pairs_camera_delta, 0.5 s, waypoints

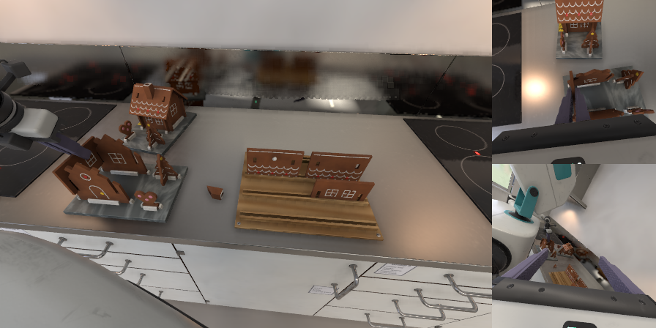R 286 54 3, -68 -46 57, 67 -71 22, 128. L -416 -27 515, 4 33 94, 100 7 -6, 7. Base. Head 25 44. Camera 454, 0 -71 -70

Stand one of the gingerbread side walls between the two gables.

R: position x=+0 y=+0 z=+0 | L: position x=+0 y=+1 z=+2 rotation rx=-0.2 ry=+0.0 rz=-0.1 grip=+1 | base forward=+0 left=+0 turn_left=+0.0 | head pan=-0.1 tilt=-0.1
